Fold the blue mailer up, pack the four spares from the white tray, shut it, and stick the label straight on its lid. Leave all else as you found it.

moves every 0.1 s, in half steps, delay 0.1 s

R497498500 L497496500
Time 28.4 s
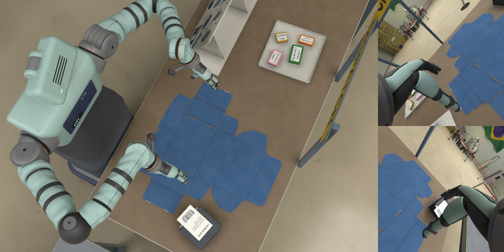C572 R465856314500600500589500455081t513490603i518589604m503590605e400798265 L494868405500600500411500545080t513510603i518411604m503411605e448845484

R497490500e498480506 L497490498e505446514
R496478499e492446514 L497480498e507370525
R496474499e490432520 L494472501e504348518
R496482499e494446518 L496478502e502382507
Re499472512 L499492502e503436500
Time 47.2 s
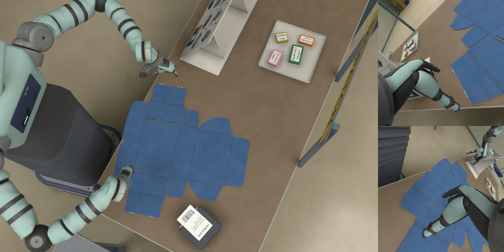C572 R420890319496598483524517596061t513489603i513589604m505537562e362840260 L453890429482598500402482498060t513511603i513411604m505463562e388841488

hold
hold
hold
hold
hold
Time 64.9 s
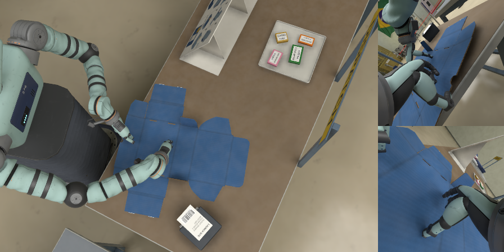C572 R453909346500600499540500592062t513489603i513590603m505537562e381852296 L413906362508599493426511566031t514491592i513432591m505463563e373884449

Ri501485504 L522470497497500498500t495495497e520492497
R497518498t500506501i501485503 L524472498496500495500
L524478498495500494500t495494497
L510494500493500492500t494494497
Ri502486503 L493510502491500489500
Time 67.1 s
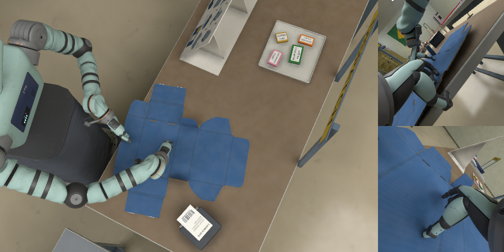C572 R453909346501600501540499592061t513488602i513587604m505537562e381853295 L409911363522596481428529563029t512489590i513432591m505463563e363886457

hold
hold
hold
hold
Rt499506501
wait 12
Ri501486503
hold
hold
hold
L511500498503500502500
L520502497504500505500
L522498497502500504500
L521492495
L517484497e522490497
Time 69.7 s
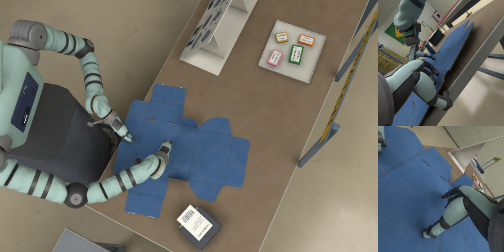C572 R453909346501600501540499592061t513488602i513587604m505537562e381853295 L412911362519597483427526564030t513490591i513432591m505463563e367885455

Rt499506501 L516474495e524490495
Rt499506501 L520462490t498497499
L525454486
L535450489
L550452497500500497500t500498499
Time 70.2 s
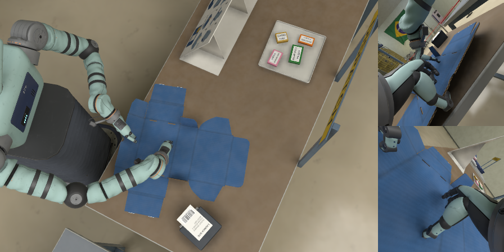C572 R453909346501600501540499592061t513488602i513587604m505537562e381853295 L418902360520596482427526564030t513490591i513432591m505463563e374883452

L561464508498500496500
L567480517497500498500
L570496526497500498500t497498499
L568508530498500496500
L560516526t496498499
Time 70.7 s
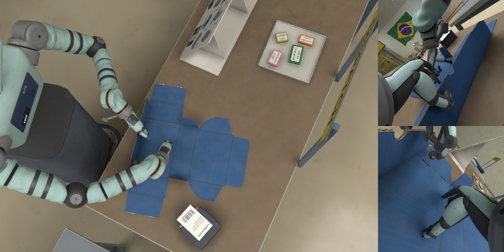C572 R453909346501600501540499592061t513488602i513587604m505537562e381853296 L434897364522596480428530563029t515489591i513432591m505463563e382877455

L548522523498500499500
L535524516498500499500t496499499
L524522508500502497500
L515516503
R498518496499498502500 Lt495500500
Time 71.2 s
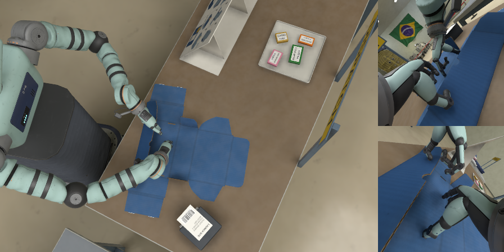C572 R453909346501600500540499592060t512489602i512587604m505537562e381853296 L443900367523595479429531563028t515488590i513432591m505463563e384874457

Ri502487503 Lt494501500
Rt501505501i503487503
hold
Rt501505501 L508512506t493501500
Rt501505501i503487503 L496502509502500501500
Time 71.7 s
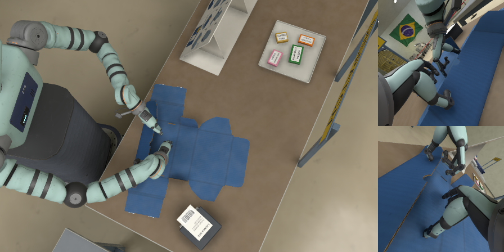C572 R453909346501600500540499592060t512489602i512587604m505537562e381853296 L443900367523595479429531563028t515488590i513432591m505463563e384874457

Rt501505501 L484488515505500504500
Rt501505501 L471478519505500506500t495501500e501488523
L461474523507500508500e500488527
L453476530507502508500t499500500
L450478538505502506500t501499500
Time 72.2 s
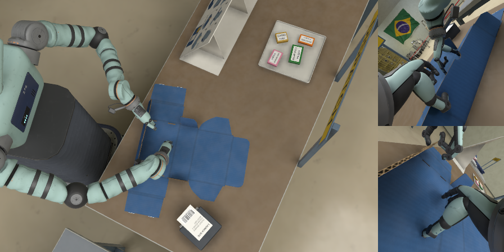C572 R454909346501600501540499592060t513489602i514586605m505537562e381853295 L434895373518597485427524564030t508490590i513432591m505463563e383873463

Rt499505501 L449468552504500505500t502499500
L459462567502500504500t503499500
L494480580500504503500t503500500
L526500583502508501500t503500500
L524504555
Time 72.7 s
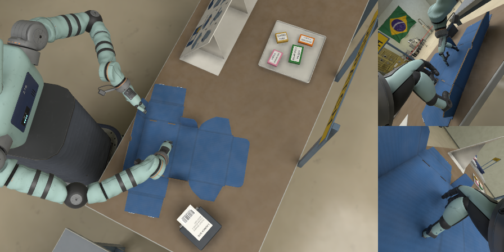C572 R453909346501600501540499592060t513489602i513586605m505537562e381853295 L429890392516598486429521567029t512489590i513432591m505463563e378864481

Ri501487503
hold
Ri501488502
L501500498
hold
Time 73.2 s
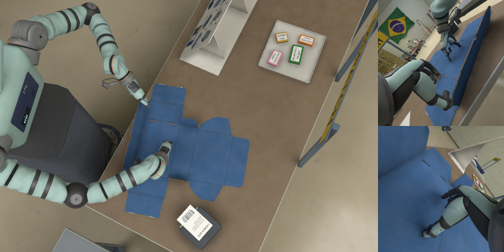C572 R453909346501600501540499592060t513489602i513586605m505537562e381853295 L431890394515598486429521567029t513489591i513432591m505463563e377862483

Rt499506501
hold
hold
hold
Ri501487503
Rt498505501
hold
hold
hold
Ri501488502
Rt499506501
hold
hold
hold
Rt498506501
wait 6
L483498465
L466498431500498500500
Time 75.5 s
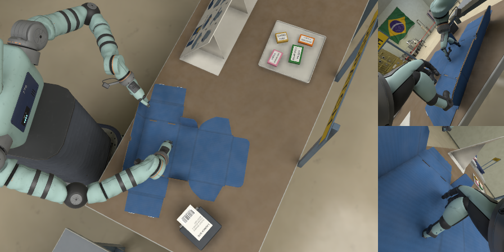C572 R453909346501600501540499592060t513489602i513586604m505537562e381853295 L430890394515598486429521567029t513489591i513432591m505463563e378864480

L460498419500496500500
L460498419
L463500421500498500500
L469504428500496500500
L486516448498498499500
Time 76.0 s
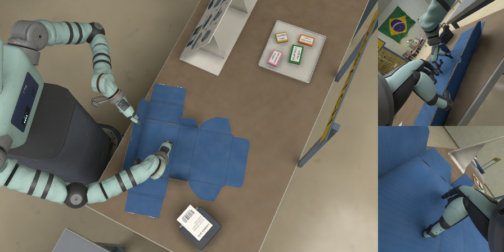C572 R453909346501600501540499592060t513489602i513586604m505537562e381853295 L419890372516598486427521565029t513489591i513432591m505463563e380876460

L508528469495500496500
L519534484495500494500
L523532489496500495500
Rt499506501 L535510483495500496500
L547490477495500496500
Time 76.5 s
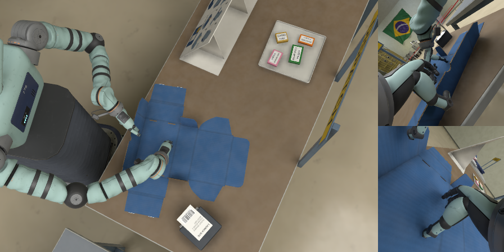C572 R453909346501600501540499592060t513489602i513586604m505537562e381853295 L422898365519597483427526564029t513489591i513432591m505463563e380878456

L554488487496500495500
L557496507
L555506520497500498500
L552512523497500498500
L543518522t498500500
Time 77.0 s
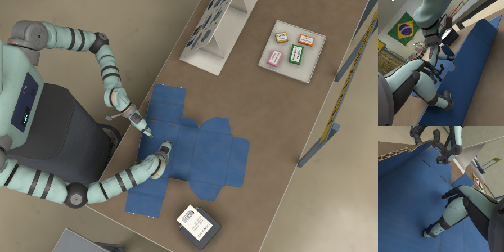C572 R453909346501600501540499592060t513489602i513586604m505537562e381853295 L437897365522595480428530563029t514489591i513432591m505463563e385874457

L533520516498500499500
L524520508
L518518503500500497500t497499500
L513514502
Lt495499500
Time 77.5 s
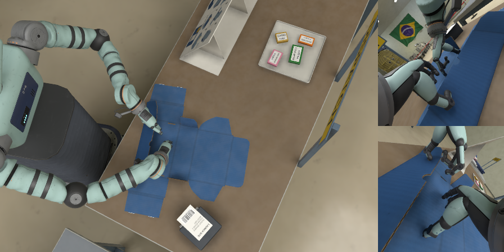C572 R453909346501600500540499592059t512490602i512586604m505537562e381853296 L443900367524595479429532562029t516490591i513432591m505463563e386873458

Lt493499500
Rt501505501
Lt492499500
Rt502505501 Lt491499499
Lt490498499
Ri503487503
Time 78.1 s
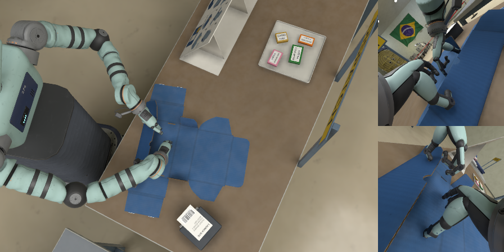C572 R453909346501600500540499592059t511490603i512586604m505537562e381853296 L443901367523595479428531562029t516490591i513432591m505463563e386873458

Rt502505501 Lt490498499
L510512503
Rt503505501
Lt491498499
Lt491498499
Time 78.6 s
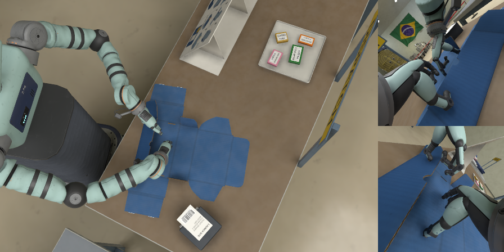C572 R453909346501600500540499592059t512490603i513586604m505537562e381853296 L443901367523595479428531562029t514489590i513432591m505463563e386873458

Rt503504501
Lt490498499
L511508505
Rt504504501 L499498509502502501500e505490514
Ri503488503 L485486514505502504500
L471478519505502506500
L461472523507502508500
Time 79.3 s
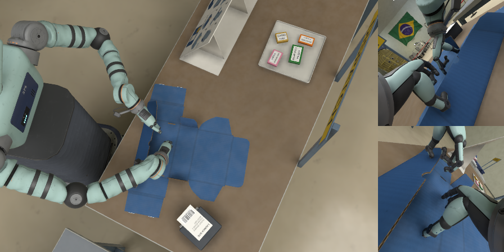C572 R454909346501600501539499592059t514490603i514585605m505537562e381853295 L441899369521596482428528563027t506488590i513432591m505463563e386871461

Rt501505500 L452474529507502508500t501501501
Ri500489502 L448476537505500506500t503501501
L449468549504500505500t504501501
Rt501505501i500488502 L458460564502502504500t505501500
L492478579500506503500t505501500
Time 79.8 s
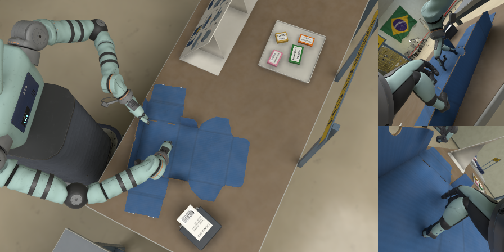C572 R453909346501600501539499592059t514490602i514586605m505537562e381853295 L428891381516598486427522564028t508489591i513432591m505463563e382867474

L524500582502506501500
L523504554502504501500t503500500
L509500519
Rt501505501i500489502 Lt501500500
L500498497500500500500
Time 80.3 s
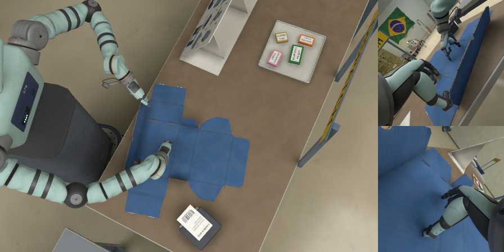C572 R453909346501600501539499592059t513490602i513585605m505537562e381853295 L431890395515598486429521567029t513489591i513432591m505463563e379859484

hold
hold
hold
L501500498
hold
hold
Rt500505501
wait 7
Rt500505500
hold
hold
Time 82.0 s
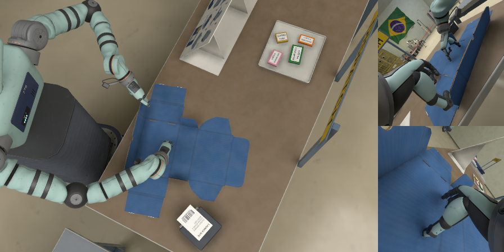C572 R453909346501600501539499592059t513490602i513585605m505537562e381853295 L431890394515598486429521567029t513489591i513432591m505463563e379859484

hold
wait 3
L490524500
Rt501505501 L483550503
L493558502
L511554498
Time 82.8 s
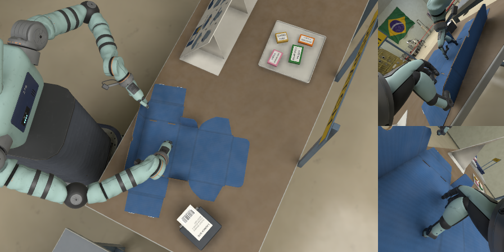C572 R453909346501600501539499592059t513490602i513585605m505537562e381853295 L428897395515598486429521567029t513489591i513432591m505463563e374863484

L529532494500506500500
L541506491500512500500
L547496487502520501500
L545492479502528501500
L540490469500532500500m500499503
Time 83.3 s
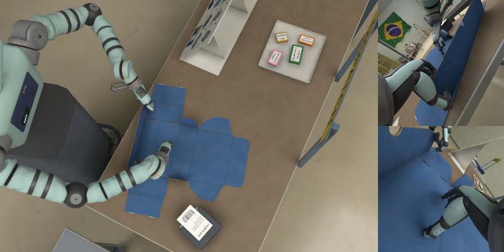C572 R453909346501600501539499592059t513490602i513585605m505537562e381853295 L437902392513598485437520575029t513489591i513432591m505464561e384858480

L531486461498534499500m500500501
Rt501505501 L523486455500534500500
L517490450499534502500
L506492448499534502500
L497494446500532500500
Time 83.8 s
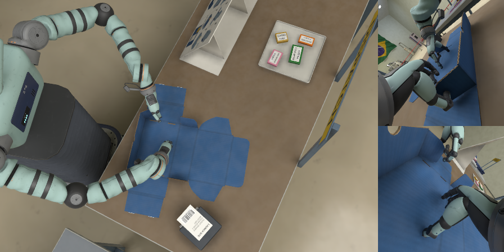C572 R453909346501600501539499592059t513490602i513585605m505537562e381853295 L444900381507598480464521591029t513490591i513432591m505464563e397851471

L486496448500532500500
L478498449500534500500
L469502455500534500500t499499499
L462504460500532500500
L461504469500530500500t500499500
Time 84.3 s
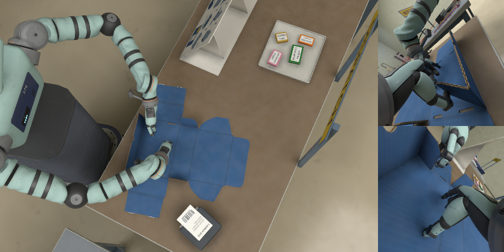C572 R453909346501600501539499592059t513490602i513585605m505537562e381853295 L438900367501598479495521598029t512489590i513432591m505464563e402852460

L465506480500524500500
Ri500488502 L478504489500514500500
L496500499500502500500
Rt502505501 L521492513499486502500t501500500
L538482526499472502500
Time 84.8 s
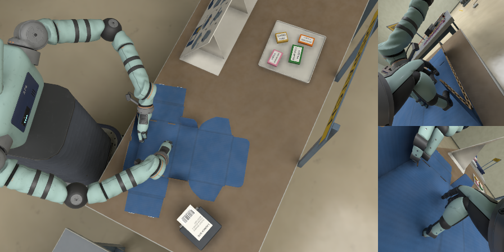C572 R453909346501600501539499592059t513490602i513585605m505537562e381853295 L432901364499598479507521598028t512488591i513432591m505464563e402853459

L540474537500466500500
L534464545500464500500t501501500
L525456553502464501500
L520452564503468500500
L526472576504476501500t499500500
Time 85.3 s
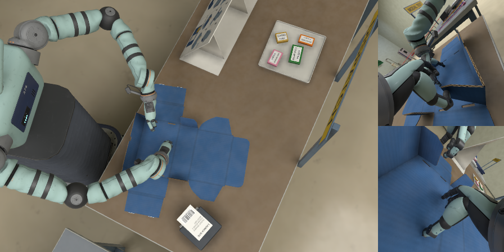C572 R453909346501600501539499592059t513490602i513585605m505537562e381853295 L441892377505598480476521595029t514489591i513432591m505464563e400844472

L535496585506484502500t499500500
L542510588508490503500
L545516587508492503500
L544518586508494503500
L541522582508494503500
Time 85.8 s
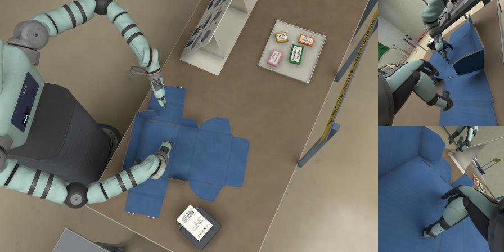C572 R453909346501600501539499592058t513490602i513585605m505537562e381853295 L452892401505599486463515592029t513489591i513432591m505464563e394840482

L532536568506494502500
L522552551504496501500
L511564535
Ri500489502 L507564525
L503552512e499524487
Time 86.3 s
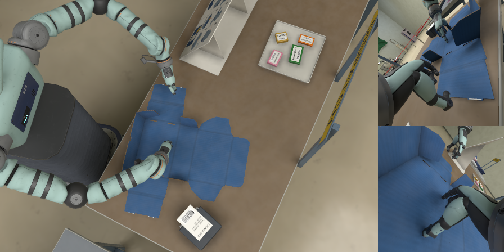C572 R453909346501600501539499592058t513490602i513585605m505537562e381853295 L459906416504599490460511591029t513489591i513432591m505464563e391847481

L500536503
L501516498
Rt503505500
hold
hold
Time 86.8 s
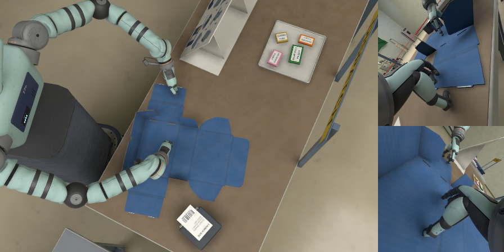C572 R453909346501600501539499592058t514491602i513585605m505537562e381853295 L459912417505599490460511591029t513489590i513432591m505464563e392848480

Rt503504501
hold
hold
R498520496
hold
hold
Lt500501500
hold
hold
hold
hold
hold
Lt501500500
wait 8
Ri501489502 L498502489t500501501
L497500483
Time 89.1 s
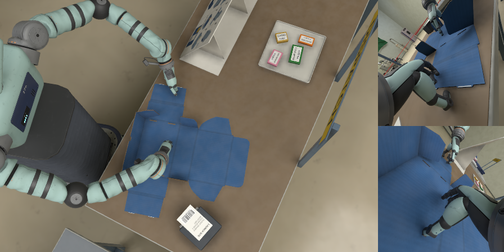C572 R453909346501600501539499592057t514491602i513585605m505537562e381853296 L459912417505599490460511591029t513489591i513432591m505464563e392848480

L497500483
L497500483
Lt501500500
L499500492t501500500
L499498492t502499500
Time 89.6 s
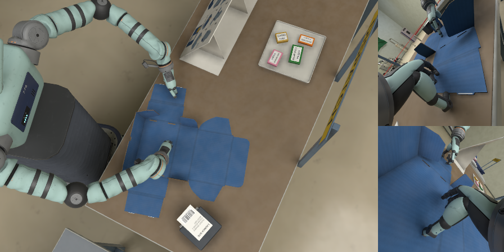C572 R454909346501600501539499592058t514490602i513584605m505537562e381853295 L458912415505599491460510591030t511490591i513432591m505464563e392848479

L500494493
L500488493
L500482493t503498499
Ri500489502 L499478492
L498474489t503497498
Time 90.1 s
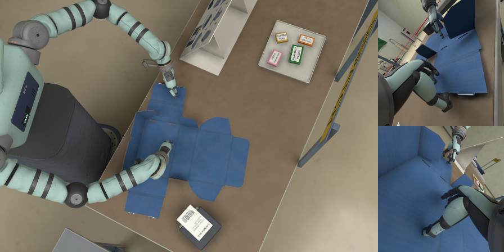C572 R454909346501600501539499592058t514490602i513584605m505537562e381853295 L458909414505599491460511591030t511491591i513432591m505464563e393847480

L499472484t504497498
L499470482t505497498
L497470478497500500500t505496498
Ri500490502 L496472475496500499500
L496474472494500498500t505496498
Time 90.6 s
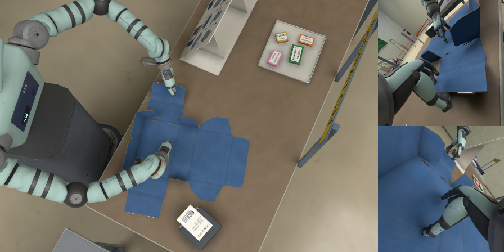C572 R454909346501600501539499592057t514490602i513584605m505537562e381853295 L458901412505599489461512591030t511490591i513432591m505464563e393843481

L496480472492498497500t506496498
L498496486488498496500
L500516503486500495500
L503526512486500495500
L504526515486498495500
